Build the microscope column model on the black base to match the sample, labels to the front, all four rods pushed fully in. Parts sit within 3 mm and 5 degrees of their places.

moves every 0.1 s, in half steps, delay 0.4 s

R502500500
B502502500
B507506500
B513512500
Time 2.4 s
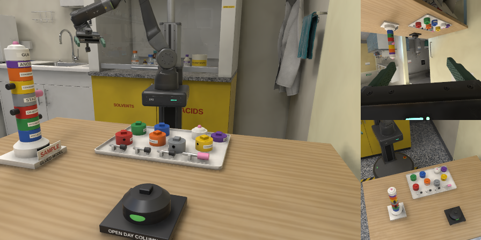C516 R392504584543535417588502547110e438423637

B520518500
B527523500
B532528500
B537532500
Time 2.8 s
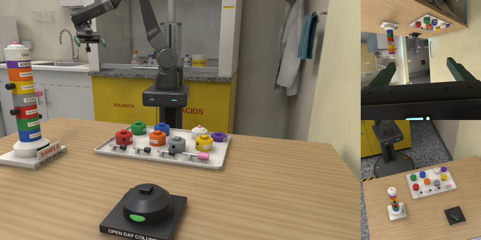C516 R393504583543535417588502547110e439423636

B541536500
B545539500
B548542500
B550544500
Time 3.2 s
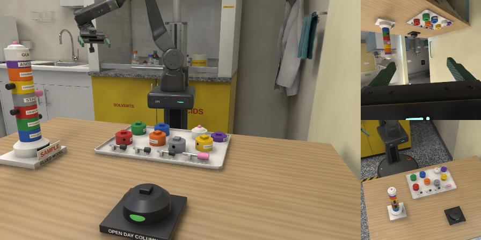C516 R403504569543535417588502547110e448422624

B551545500
B551545499
B551544499
B549543500
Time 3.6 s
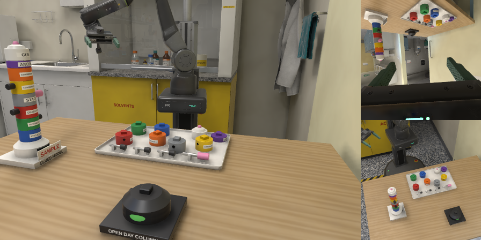C516 R419504547543535417588502547110e463422603

B547541500
R502498500 B543538500
B539535500
B535531500
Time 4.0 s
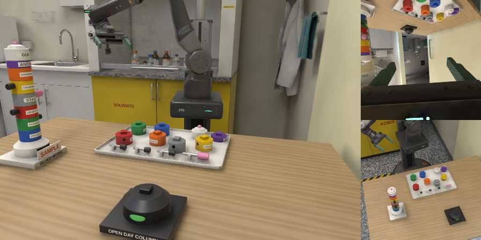C516 R437504522543535417588502547110e481423578

B530526500
B524521500
B518515500
B511510500
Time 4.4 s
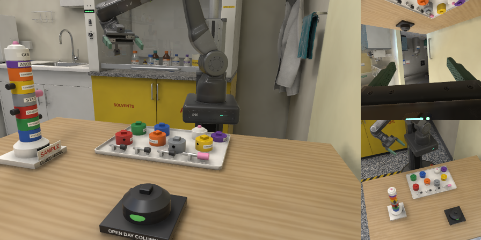C516 R451504502543535417588502547110e496423557

B505504500
hold
hold
hold
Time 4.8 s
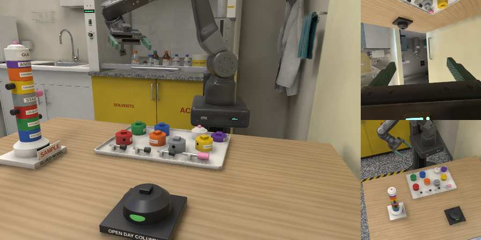C516 R459504491543535417588502547110e505423545

hold
R520512477509494506500
R534526453518488513500
R546534443521484518500
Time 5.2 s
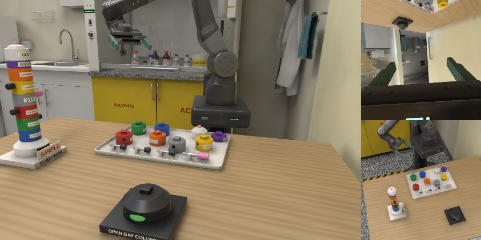C516 R459504491543535417588502547110e506423544

R549538445525482520500
R548540453527482523500
R547538461525484522500
R544536469524484524500
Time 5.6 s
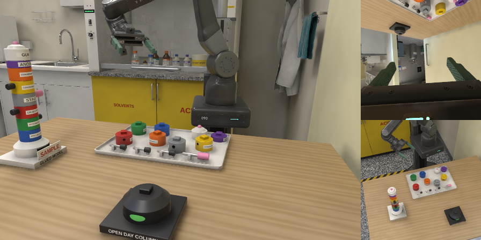C516 R464508484546545423585503552110e508422541

R538536476524484526500
R535534483524484526500
R531532487522484526500
R528530490522484526500
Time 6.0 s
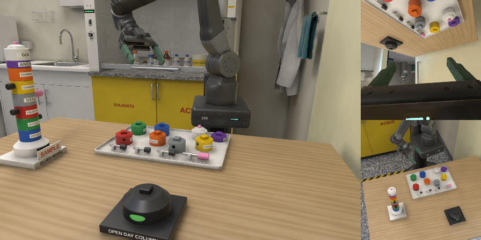C516 R474517474546566440577505564110e516420535

R524528492522484528500
R521524493520484529500
R519522495520484529500
R517520495518484529500
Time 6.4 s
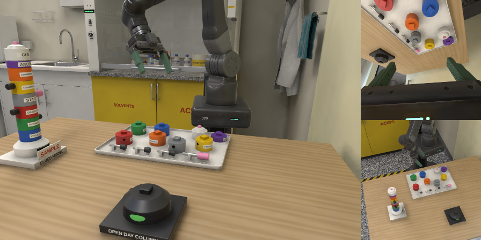C516 R481525470537583459567507574110e523419531

R513518492518484529500
R514516490515482531500
R516514488515482531500
R520514487513482531500
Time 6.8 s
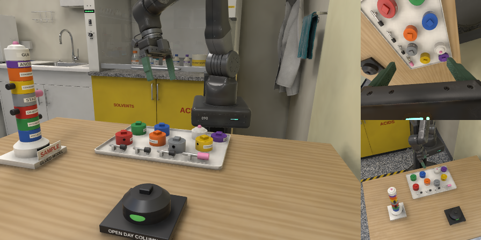C516 R486531469521595477555508583110e530418529

R523516481513482531500
R528516478511480530500
R534516475511478530500
R543518474512478528500
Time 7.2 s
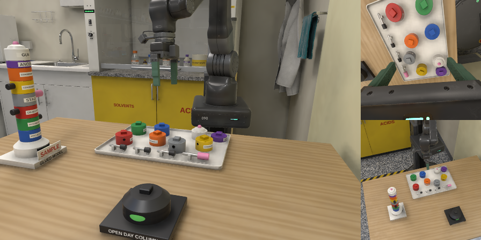C516 R489534466501599490541509591110e535417527

R551524474510478528500
R563528476509478530500
R573532477509478530500
R580536480508478528500
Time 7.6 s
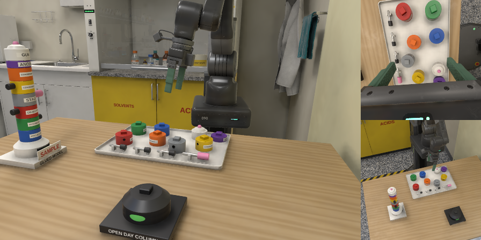C516 R495538461479598498524508597110e539418522

R583538487506478527500
R576534496504482525500
R559528501503486519500
R530516503501492508500
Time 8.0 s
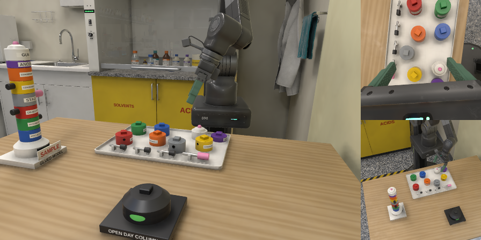C516 R510545455457590500506503600110e547421513

R508504501
hold
R498498502500500500500
hold
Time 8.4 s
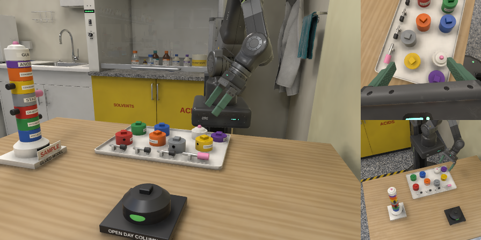C516 R525552454443582496492500600110e558425503

R495500505500502500460
R471500518500508500500
R442502533500514500500
R420508546500522500500
R411516552500528500500
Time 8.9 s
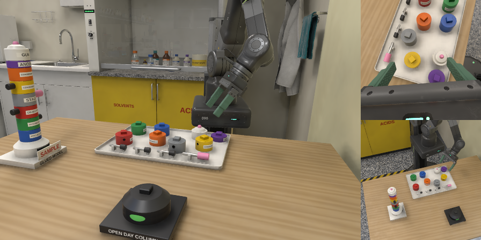C516 R525552454443582495492500600110e559426503

R408522554500532500500
R408524556500532500500
R410528554500530500500
R417534551500530500500
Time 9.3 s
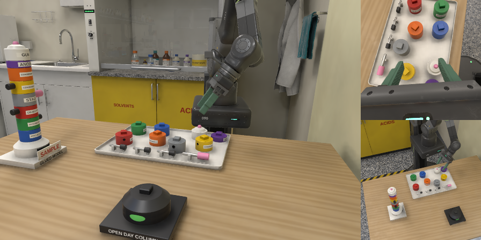C516 R514553460442582502503500600070e553425503

R439542537500520502500
R462542522500510502500
R484526510
hold
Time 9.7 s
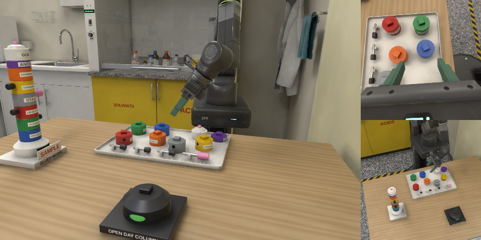C516 R494559472445582515527500596070e540428498

hold
hold
hold
hold
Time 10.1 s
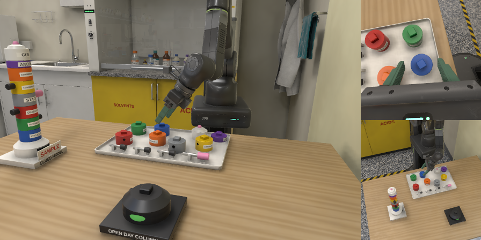C516 R484567477447582521537500593070e531433491

hold
R500498502
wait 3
R495528505
R491556509
R489556506
R491540505
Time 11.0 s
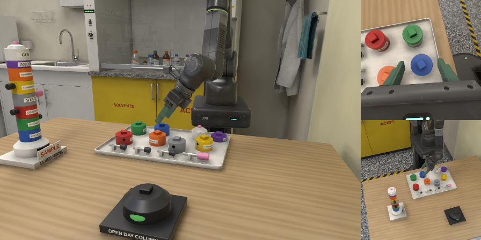C516 R484567477446582521536500593070e531433491

R497520504
hold
hold
hold
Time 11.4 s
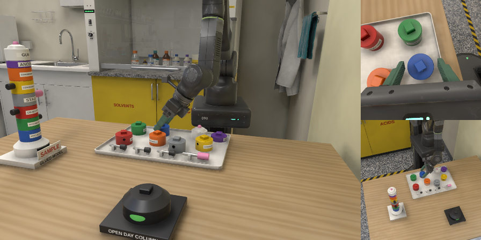C516 R482576478446582521536500593070e525440484

R500498500500500500460
R500498500500500500460
R502500502500500500460
R502500502500500500460
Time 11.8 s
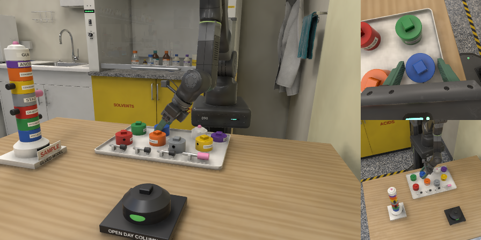C516 R482578479446582521536500593070e523442482

R502500502500500500490
R500500502500500500490
R500496502500500500490
R500474502
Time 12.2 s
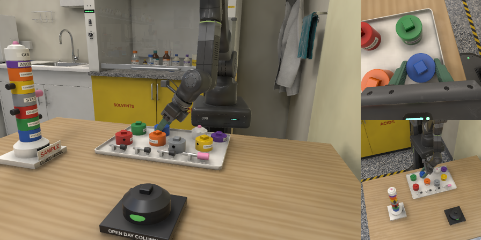C516 R481578478446582521536500593055e523442482

R500450498500498500500
R502430488500490500500
R500422474500480500500
R500432462500472500500
R499448453500466500500
R498458449500462502500
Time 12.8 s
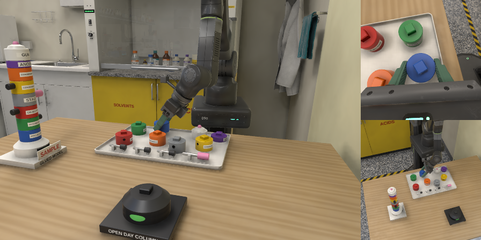C516 R481573478447582521536500593055e526438487

R498464447500462502500
R498468447500462500500
R499470445498462500500
R499472443498462500500
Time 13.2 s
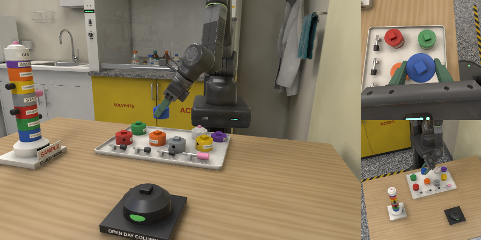C516 R481559470444582509516500599055e532428499

R501476441500462500500
R501478441500462500500
R501478441500462500500
R501480441498462500500
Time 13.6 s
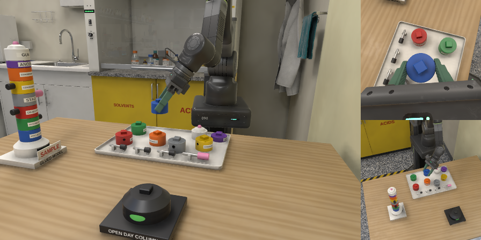C516 R481551458443582492486500599055e533425504

R504480440498462500500
R504482440500462500500
R504484440500462500500
R503486442500462500500
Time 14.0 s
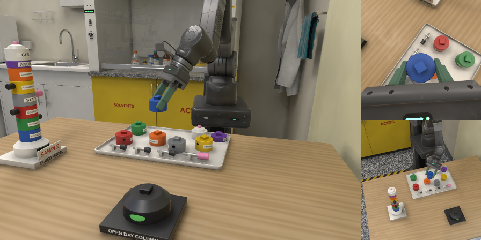C516 R481547444448582477458499591055e533425506

R503486444498464500500
R502488450500468502500
R501490456500470502500
R503492458500472500500
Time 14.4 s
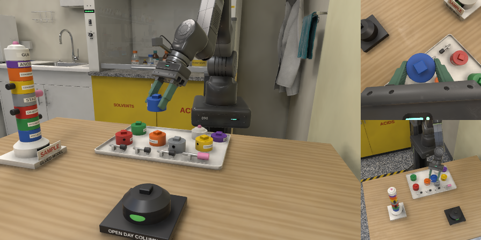C516 R481543431457582462433500575055e531425505

R504494460500474500500
R506494461500474500500
R505492458500472500500
R504494452502468500500
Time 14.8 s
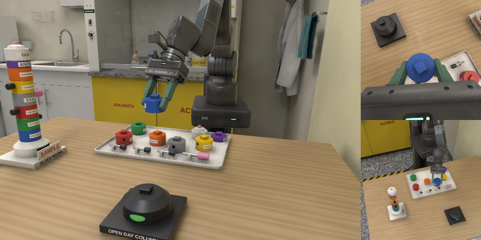C516 R482541419468582452417500556055e531427502

R505496446500464500500
R507496444500462500500
R507496444500460500500
R507496444498460500500
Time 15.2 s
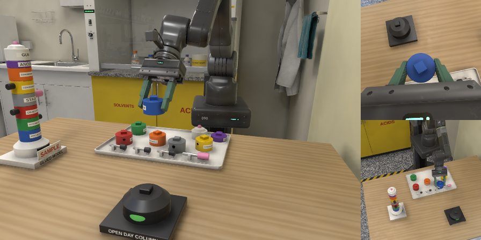C516 R482540409479582447407500537055e531429498

R505498444498462500500
R505502444500462502500
R505504444500462502500
R505506446500462500500
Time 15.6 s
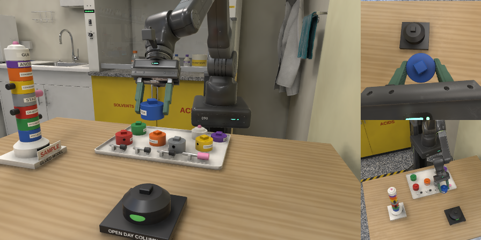C516 R483540396495582443400500510055e526434492

R505506446498462500500
R506510448498462500500
R506514450500462500500
R504518450500462500500
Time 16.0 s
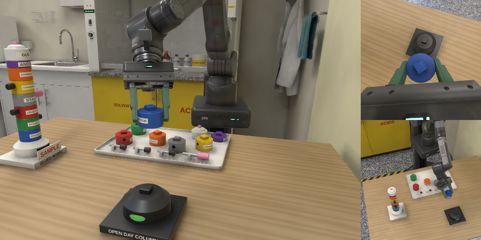C516 R484540383511582444402500480055e520442483

R504524452498462500500
R504538452498464500500
R503552454500466500500
R505560470500478500500
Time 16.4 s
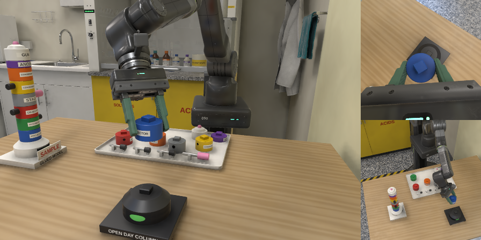C516 R485543371527582450412500452055e515455472

R504558486498490500500
R502530498
R500508502
R502496502500500500500
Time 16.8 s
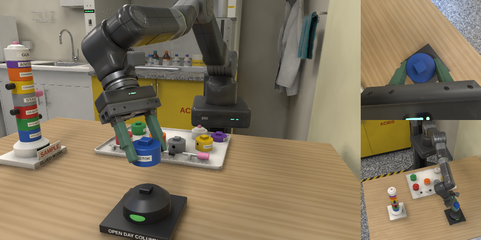C516 R486552360540582460429500429055e509476460

hold
hold
hold
hold
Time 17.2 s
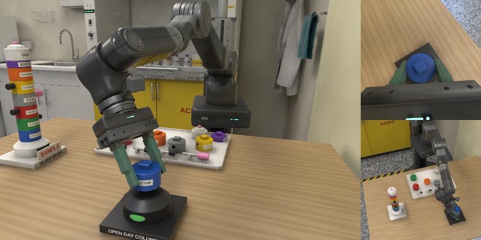C516 R486560358542582461432500426055e508484457

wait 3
R502500502
R502504502498500500500
R504508503
R502512502
R502516502
R502516502
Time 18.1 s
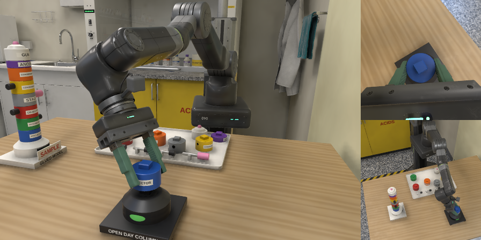C516 R486561358543582461433500426055e508484457

hold
hold
hold
hold
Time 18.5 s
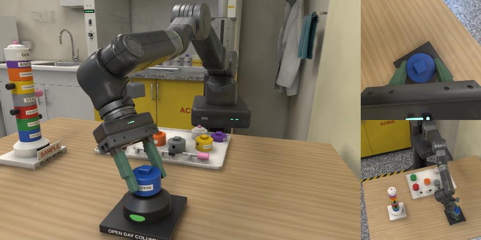C516 R486564358543581461433500426055e508485457

R502500502500500500513
hold
hold
hold
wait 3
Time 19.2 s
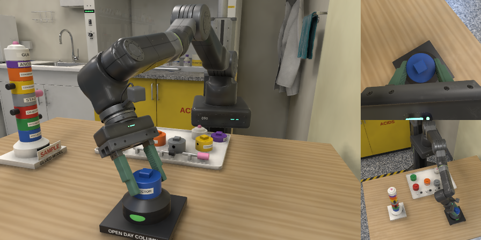C516 R486565358543581461433500426055e508486457

hold
R497468506500500500503
R494442515
R489440543500502502500
R487456571500504500500
R483470591500508500500
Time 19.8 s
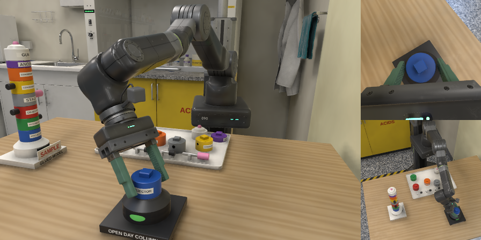C516 R486565358543581461433500426068e508486457

R482484600500512500500
R484490601500512500500
R484494601502512500500
R484496601502512500500
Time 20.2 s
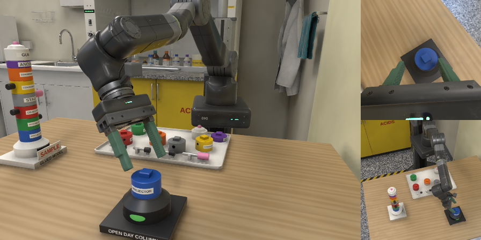C516 R483554367542581460431500427071e507472464

R483498603502512500500
R482500602502512500500
R484500601500512500500
R484500601500512500500
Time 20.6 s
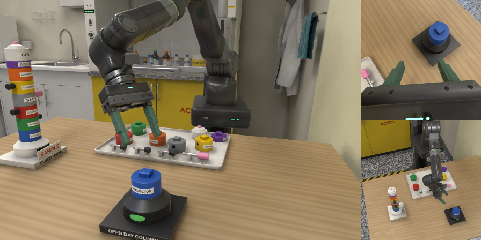C516 R479552389538581456425500434071e507454477

R484502601502512500500
R484504601502512500500
R484506601500512500500
R483506603500512500500
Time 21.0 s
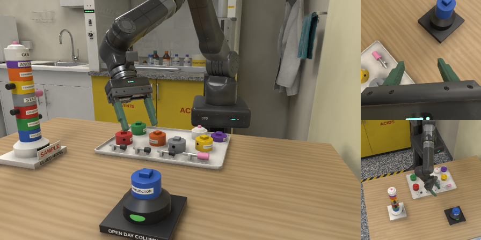C516 R475552411534581453419500442071e506443490

R483508603502512500500
R484510601502512500500
R484510599502512500500
R484512601502512500500
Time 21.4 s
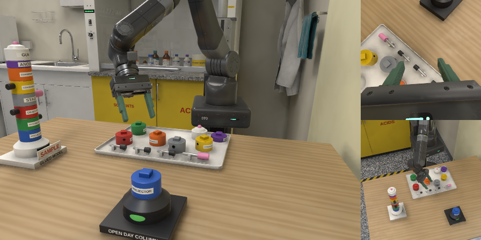C516 R471553434529581450413500450071e504436502

R484516601500512500500
R484522599500510500500
R487530591502508500500
R494538560502506500500
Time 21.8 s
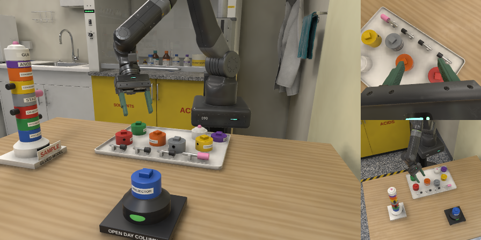C516 R466555456524582448409500459071e502432513

R500542528
R501528508
R502510502
hold
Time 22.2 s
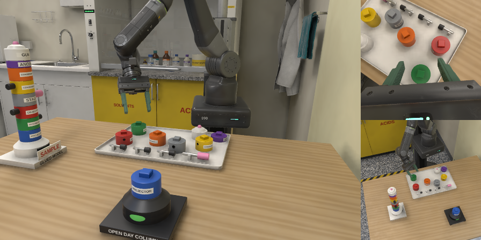C516 R463561478520582446406500466071e497431522

R502498500
hold
hold
hold
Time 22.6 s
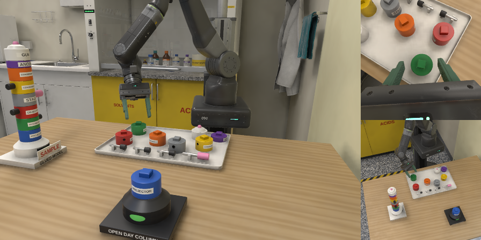C516 R462567481519582446405500467071e492434522

R500500498
hold
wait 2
R505528495500500502500
R506554491
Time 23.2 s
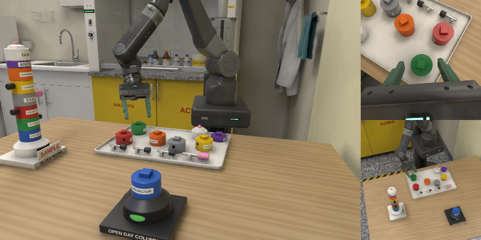C516 R462567481519582446405500467071e492434522

R506554489
R505538493
R505520497
hold
hold
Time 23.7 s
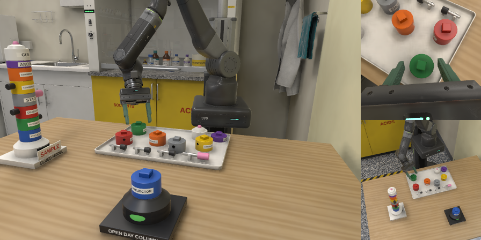C516 R463573480519582446406500467071e488438519

hold
R502498502498500500460
R502498502498500500460
R502500500500500500460
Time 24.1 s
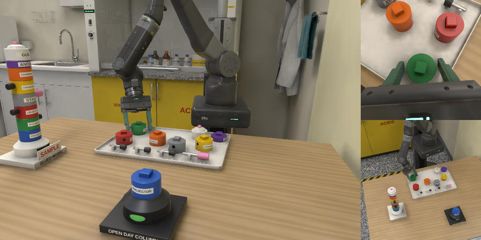C516 R463578479518582446405500467071e484442517

hold
R500498500500500500460
R500498500500500500490
R502486500500500500490
R502462500500500500490
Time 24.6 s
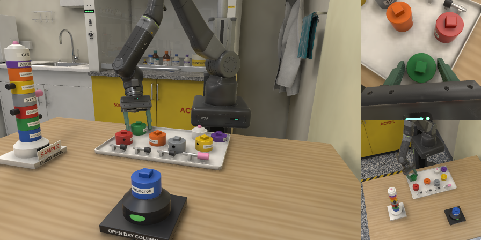C516 R463578479519582445405500467058e484442517

R503440494500504502500
R505424481500510500500
R508422465500518500500
R508430449500526500500
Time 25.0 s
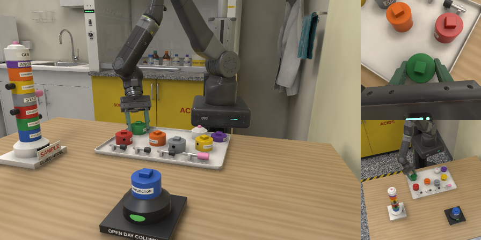C516 R463577479519582446405500467055e484441517

R510438437500532500500
R509446431500534500500
R509454429498534500500
R510458425498536500500
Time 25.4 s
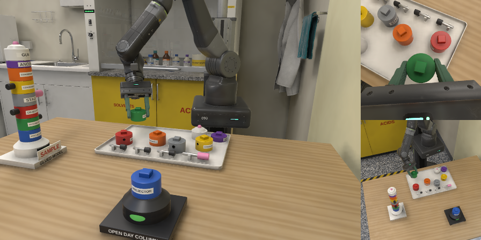C516 R463562474514582444403500475055e498431520

R512462427500536500500
R513466429500534500500
R510472435500532500500
R510476441500528500500
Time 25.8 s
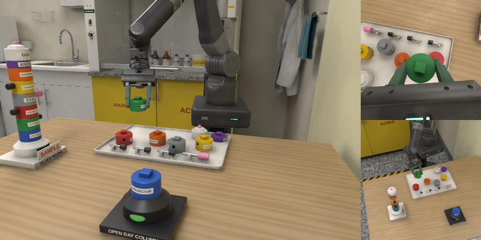C516 R465551459500582443400500500055e512425519

R509480445498526500500
R508482449498524502500
R508484453500522502500
R509484455500522500500
